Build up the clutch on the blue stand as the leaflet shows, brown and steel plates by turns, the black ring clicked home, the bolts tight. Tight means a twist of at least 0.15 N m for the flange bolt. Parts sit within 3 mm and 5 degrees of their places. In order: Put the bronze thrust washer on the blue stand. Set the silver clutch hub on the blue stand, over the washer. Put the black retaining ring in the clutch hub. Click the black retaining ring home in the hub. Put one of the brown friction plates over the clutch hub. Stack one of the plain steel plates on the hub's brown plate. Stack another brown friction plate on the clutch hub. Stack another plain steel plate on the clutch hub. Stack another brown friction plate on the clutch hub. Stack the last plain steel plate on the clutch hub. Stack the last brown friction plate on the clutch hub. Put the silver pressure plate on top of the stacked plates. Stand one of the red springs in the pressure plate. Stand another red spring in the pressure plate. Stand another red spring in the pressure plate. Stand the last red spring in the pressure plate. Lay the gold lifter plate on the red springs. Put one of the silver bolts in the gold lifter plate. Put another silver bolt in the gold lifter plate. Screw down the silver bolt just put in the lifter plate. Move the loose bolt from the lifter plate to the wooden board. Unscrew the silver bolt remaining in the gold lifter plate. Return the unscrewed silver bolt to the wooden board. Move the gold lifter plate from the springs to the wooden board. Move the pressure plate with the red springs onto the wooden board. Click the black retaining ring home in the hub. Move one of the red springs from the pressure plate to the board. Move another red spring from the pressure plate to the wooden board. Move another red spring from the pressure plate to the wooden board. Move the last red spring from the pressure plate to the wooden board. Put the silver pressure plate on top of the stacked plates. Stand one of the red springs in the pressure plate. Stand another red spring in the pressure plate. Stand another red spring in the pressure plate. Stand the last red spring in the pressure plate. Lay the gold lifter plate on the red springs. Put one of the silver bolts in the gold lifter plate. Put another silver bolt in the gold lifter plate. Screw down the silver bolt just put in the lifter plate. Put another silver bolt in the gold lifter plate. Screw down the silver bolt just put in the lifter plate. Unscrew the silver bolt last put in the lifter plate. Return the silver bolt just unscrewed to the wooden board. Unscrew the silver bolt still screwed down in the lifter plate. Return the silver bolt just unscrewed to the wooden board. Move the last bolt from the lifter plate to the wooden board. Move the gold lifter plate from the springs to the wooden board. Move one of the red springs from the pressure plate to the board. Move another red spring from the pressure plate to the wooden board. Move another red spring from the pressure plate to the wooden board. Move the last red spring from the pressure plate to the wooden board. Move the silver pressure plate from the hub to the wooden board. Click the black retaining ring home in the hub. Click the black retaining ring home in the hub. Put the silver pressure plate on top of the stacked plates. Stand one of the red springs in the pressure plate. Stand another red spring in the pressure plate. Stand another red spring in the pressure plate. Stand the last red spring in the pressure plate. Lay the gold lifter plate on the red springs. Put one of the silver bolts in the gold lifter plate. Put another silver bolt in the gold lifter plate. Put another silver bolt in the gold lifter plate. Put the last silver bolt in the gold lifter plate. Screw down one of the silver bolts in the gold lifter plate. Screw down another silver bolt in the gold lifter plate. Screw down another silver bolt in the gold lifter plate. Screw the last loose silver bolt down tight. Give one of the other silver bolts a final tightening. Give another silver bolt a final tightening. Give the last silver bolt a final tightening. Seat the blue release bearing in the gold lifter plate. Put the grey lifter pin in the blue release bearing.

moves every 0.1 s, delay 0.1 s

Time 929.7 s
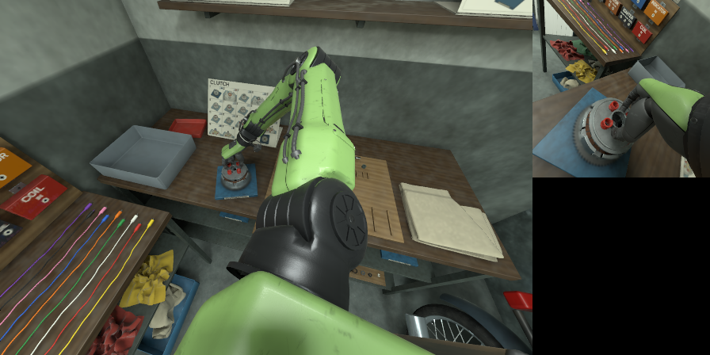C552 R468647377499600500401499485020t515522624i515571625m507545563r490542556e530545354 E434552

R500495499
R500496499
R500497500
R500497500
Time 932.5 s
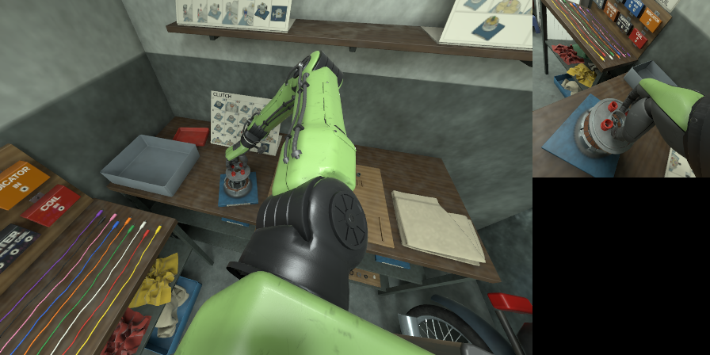C552 R473650377500600500401500485020t515523624i516571625m507545563r490543556e532546354 E434552

R524513502
R524513501
R524512501
R524512502
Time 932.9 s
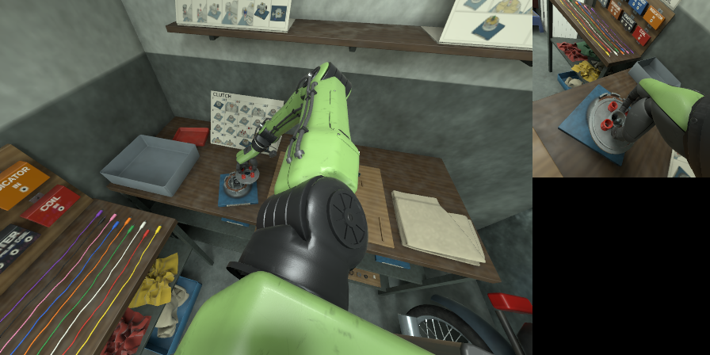C552 R483656378500600500401500484020t515523624i516571625m507545563r490543556e538551353 E434552

R525511502500499499500
R525511502
R525510502
R526509502
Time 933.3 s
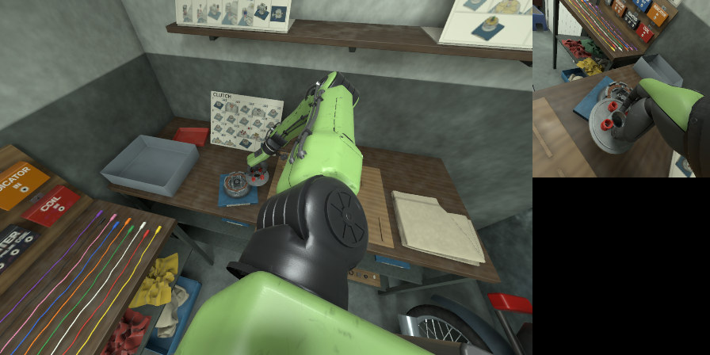C552 R494661379500600500401500484020t515523624i516571625m507545563r490543556e543555351 E434552

R526508502
R526507502500499500500
R526507503
R526506502
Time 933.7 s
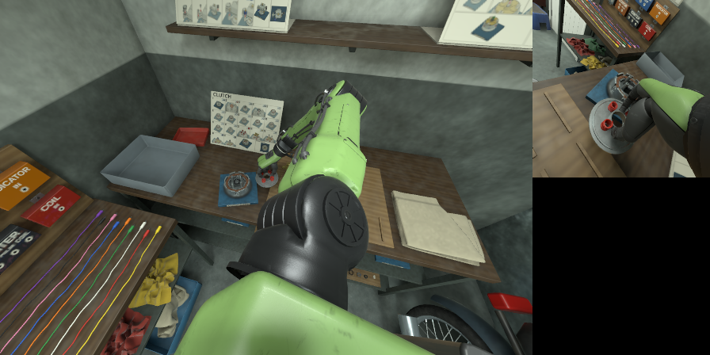C552 R505665380500600500402500483020t515523624i516571625m507545563r490543556e548559349 E434552

R527505502
R527503502
R527502502501499500500
R527501502
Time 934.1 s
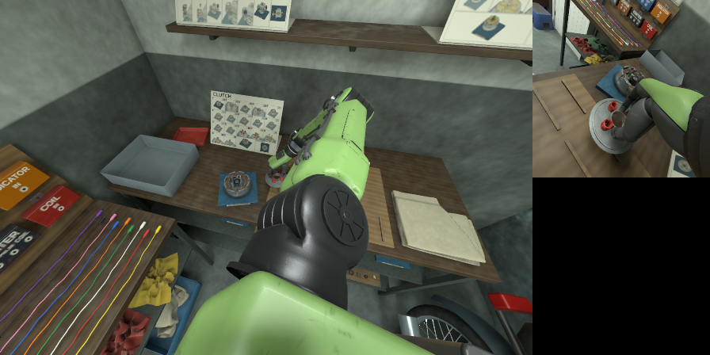C552 R517667381500600500402500482020t515523624i516571625m507545563r490543556e553562347 E434552

R524501502
R519500501
R513500501
R508499501
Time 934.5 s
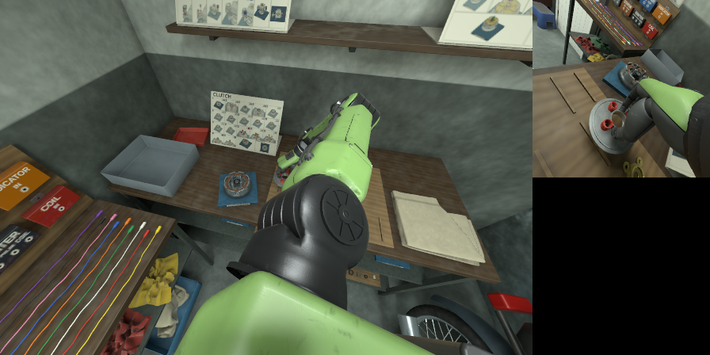C552 R527667382500600500402500482020t515523624i516571625m507545563r490543556e556564345 E434552

R504499500
hold
hold
hold
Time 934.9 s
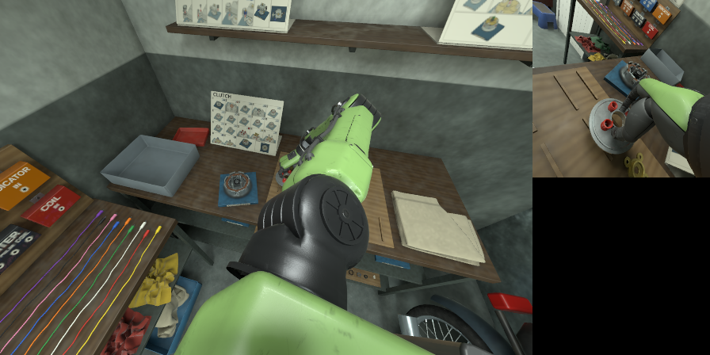C552 R529667382500600500402500482020t515523624i516571625m507545563r490543556e557564344 E434552

hold
hold
hold
R499500500
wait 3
R500501499e499503501
R500508499e499509501
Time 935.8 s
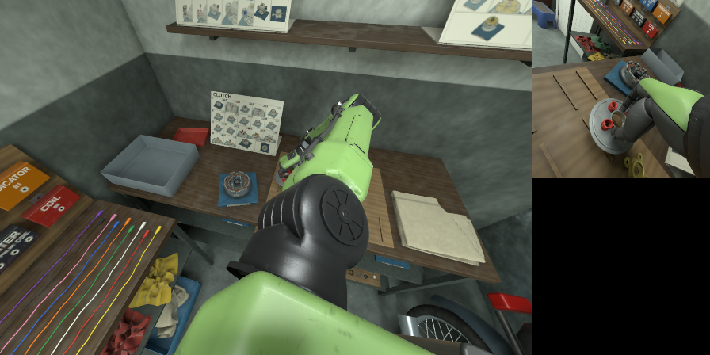C552 R528667382500600500402500482020t515523624i516571625m507545563r490543556e557564344 E434552

R500516500e500516500
R500521501e500521500
R500519501e499520501
R499512500e499514501
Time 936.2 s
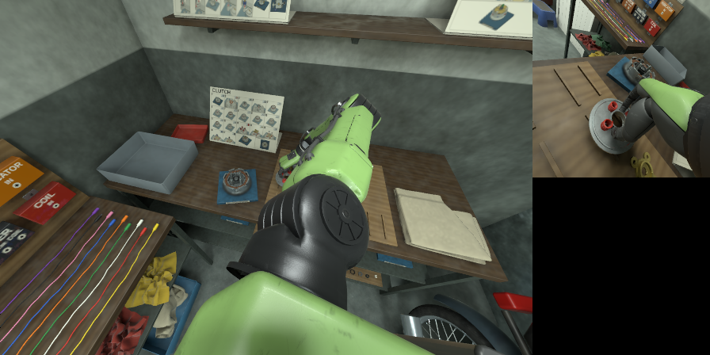C552 R528667382500600500402500482020t515523624i516571625m507545563r490543556e557563344 E434552

R499504500e499505501
hold
R500499499
hold
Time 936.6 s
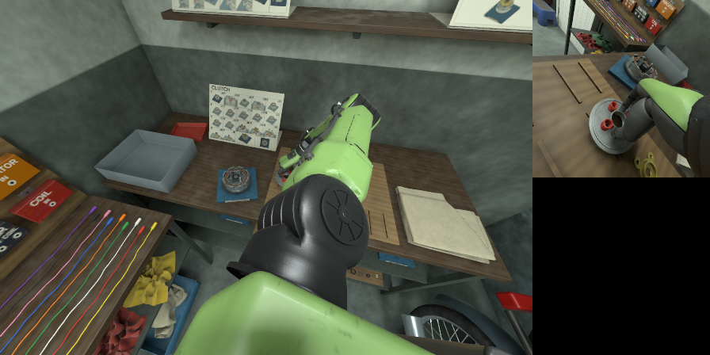C552 R528667382500600500402500482020t515523624i516571625m507545563r490543556e557564344 E434552

hold
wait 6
R500500500
R500502500e499503500
R500503500e499504500
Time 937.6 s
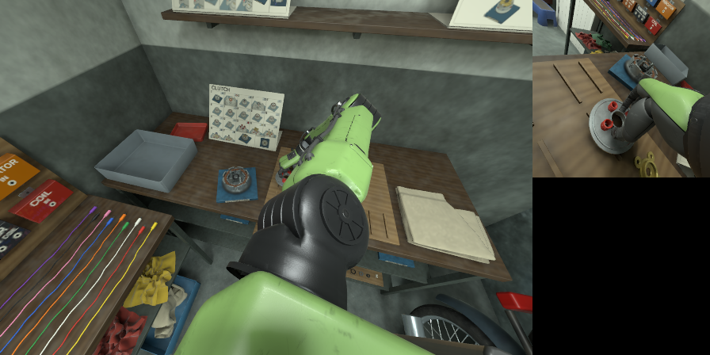C552 R528667382500600500402500482020t515523624i516571625m507545563r490543556e557564344 E434552

R500503500e499504500
R500503500e499504500
R500503499e499505500
R500503499e499504500
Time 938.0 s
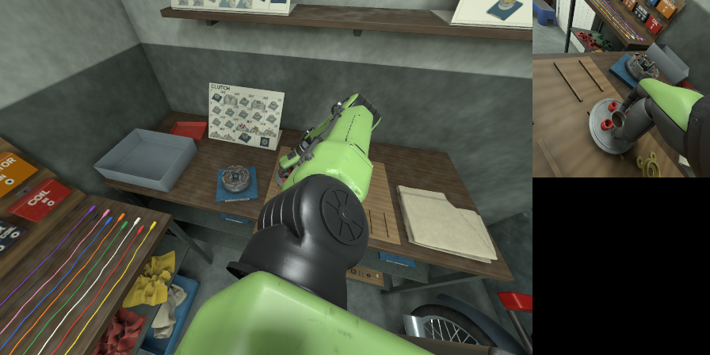C552 R528667382500600500402500482020t515523624i516571625m507545563r490543556e557564344 E434552

R499502500e499503500
R499501500e499502500
Re499501500
hold
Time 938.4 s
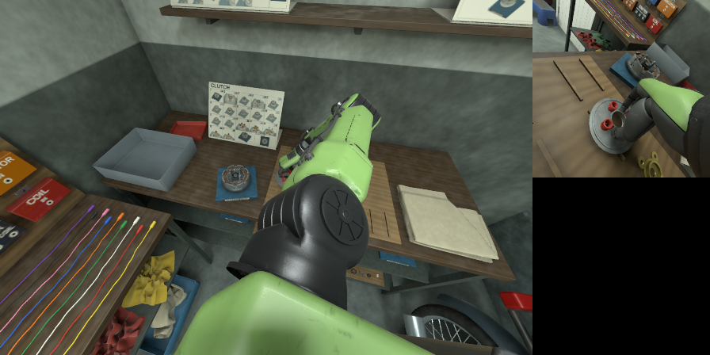C552 R528667382500600500402500482020t515523624i516571625m507545563r490543556e557564344 E434552

hold
R500500500t501508499i500492499
Rt500501500i500499500
Rt500499500i500501500
Rt500498500i500502500
Rt500497500i500503500
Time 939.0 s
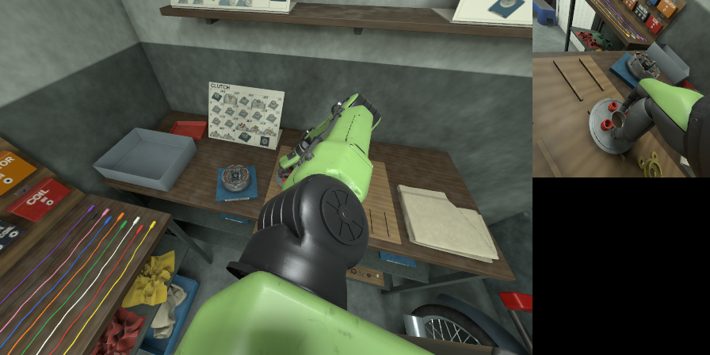C552 R528667382500600501402500482022t515521624i515572625m507545563r490543556e557564344 E434552

Rt500497500i500503500
Rt500497500m500500501r500499501
Ri500502500m500499505r500498505
Rm500498507r500499505
Rt500499500m500499507r500499505
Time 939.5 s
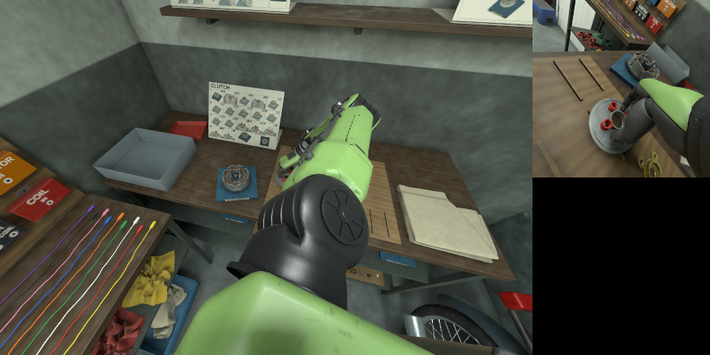C552 R528667382500600501402500482027t515517624i515576625m507544566r490542559e557564344 E434552

Ri500501500m500500506r500499505
Rr500499504
Rr500499503
Rm500500501
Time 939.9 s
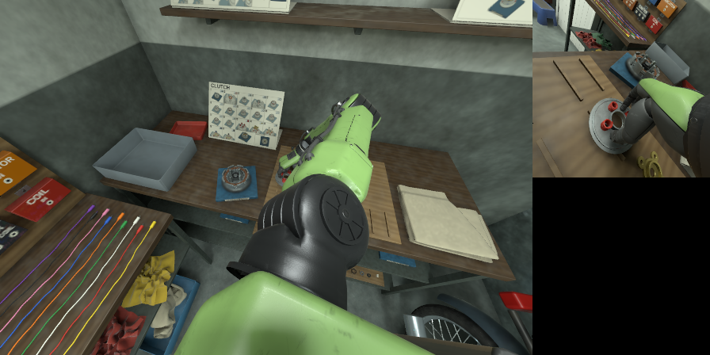C552 R528667382500600501402500482028t515517624i515577625m507543573r490541565e557564344 E434552

hold
R500498500499499500500r500500501
R500494500498497500500
R499488501496495500500t500505500i500495500
R497483502495493500500
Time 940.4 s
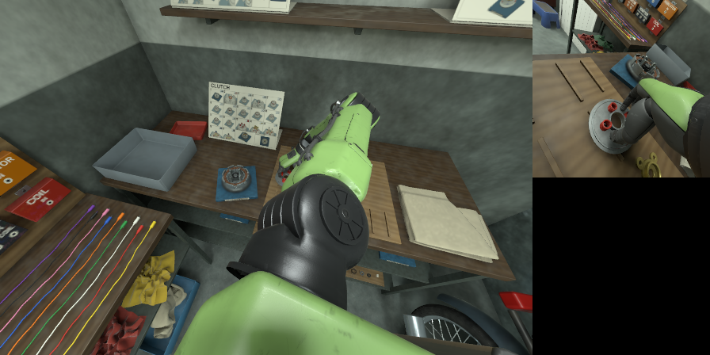C552 R528666382500600499402500479028t515517624i515577625m507543574r490540566e556564345 E434552

R489481503495492498500t500505500
R473481507496493495500t500504500i500496500
R459481509497495494500t500502500i500498500
R453481509498497496500t500501500i500499500
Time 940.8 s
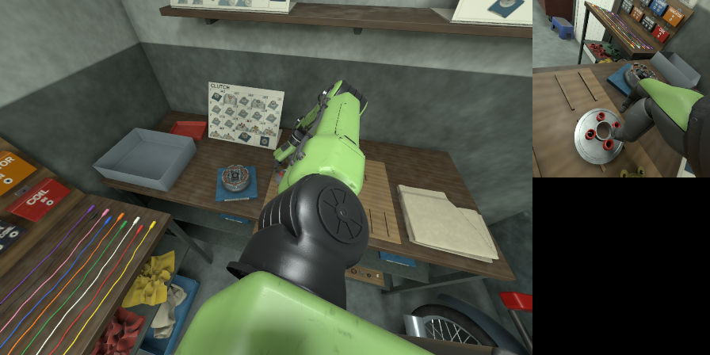C552 R520658385505600492405503469019t515523624i515571625m507543574r490540566e548559349 E434552

R453481507t500502500i500497500
R454481505500500502500t501508499i501492499m500500498r500500498
R455482503501502503500t500501500i500499500m500500501r500500499
R454484499501504504500r500500501
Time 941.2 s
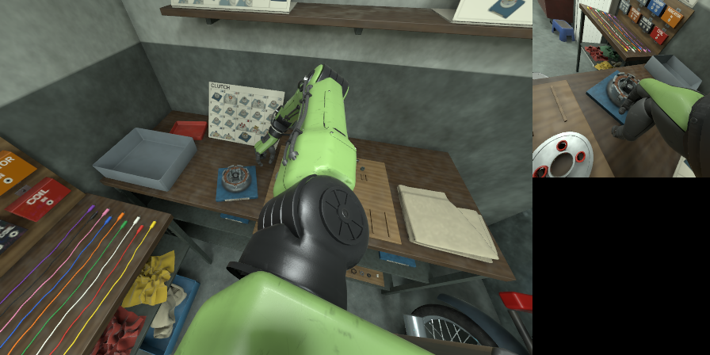C552 R500649387507599492405504468012t515527624i516566625m507543573r490540565e537552353 E434552

R453488495502505504500r500500501
R453494489503506503500
R456499483503507502500
R462500481503507501500
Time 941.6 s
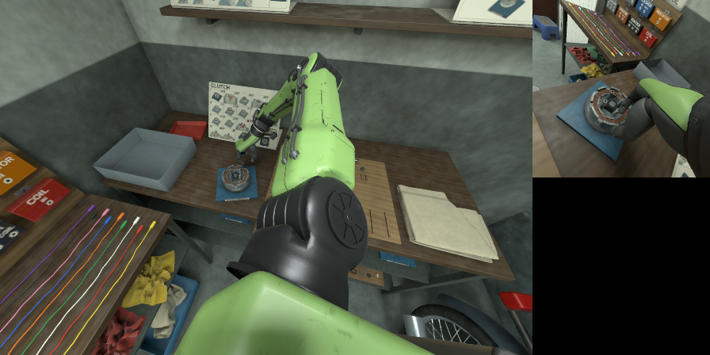C552 R480645384502600495403501475017t515524624i515569625m507543575r490540566e532547354 E434552

R471501483503506501500
R481502487503504502500
R490503491502503502500
R496502495501502501500
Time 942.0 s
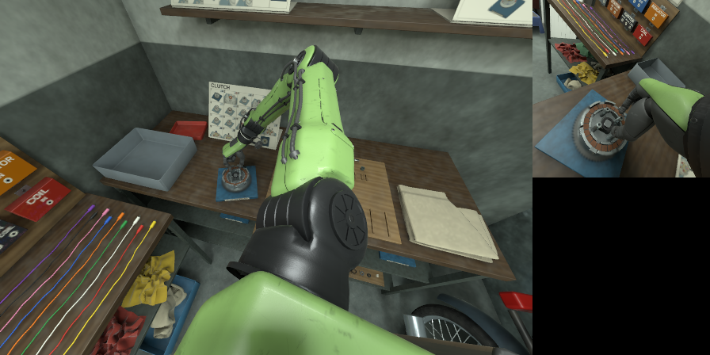C552 R469646378501600499401500483017t515524624i515569625m507543575r490540566e529544355 E434552

R498501497501501500500
hold
hold
hold
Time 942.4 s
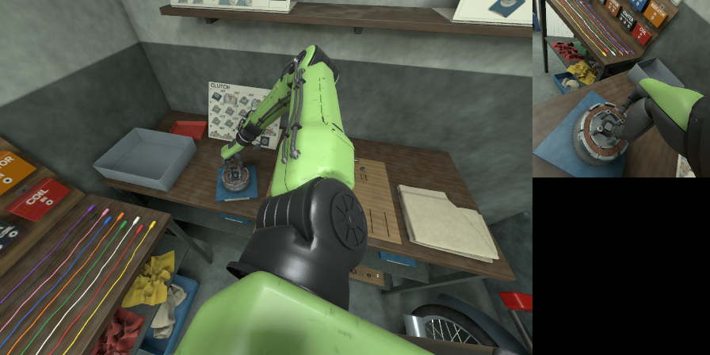C552 R468646377500600500401500485017t515524624i515569625m507543575r490540566e529544355 E434552

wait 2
R500501499
R500506499e501506500
R500511500e501512500
R500512501e500513500
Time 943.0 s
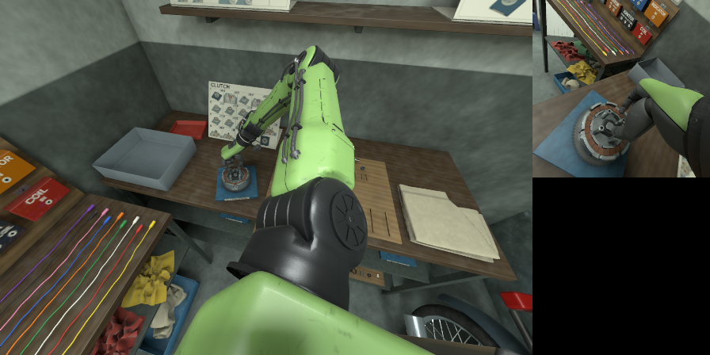C552 R468647377500600500401500485017t515524624i515569625m507543575r490540566e529543355 E434552

R499507501
hold
R500499499
hold
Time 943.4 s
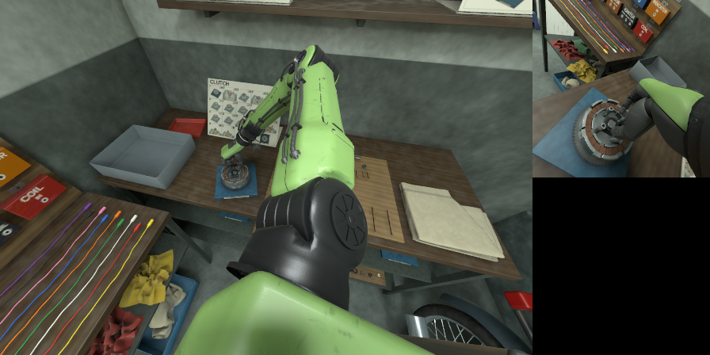C552 R468646377500600500401500485017t515524624i515569625m507543575r490540566e529544354 E434552

hold
hold
hold
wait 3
R500502500
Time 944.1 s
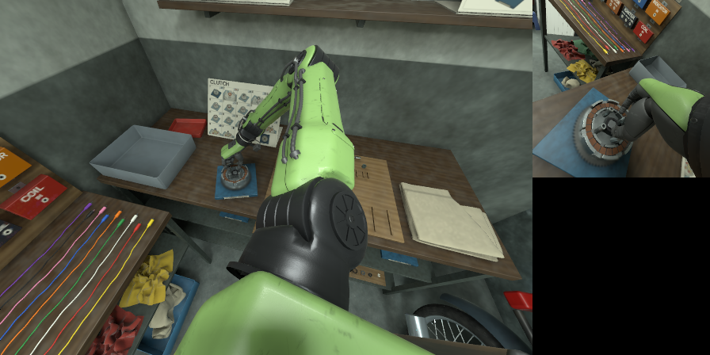C552 R468646377500600500401500485017t515524624i515569625m507543575r490540566e529544355 E434552

R500506500e501507500
R500510500e501511500
R500509500e501510500
hold
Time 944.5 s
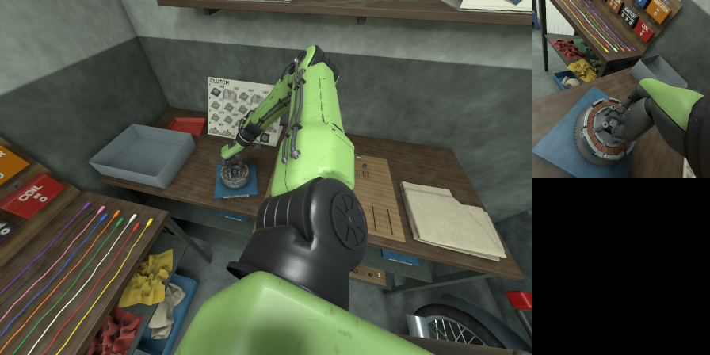C552 R468646377500600500401500485017t515524624i515569625m507543575r490540566e529544355 E434552

hold
hold
R500500499
hold
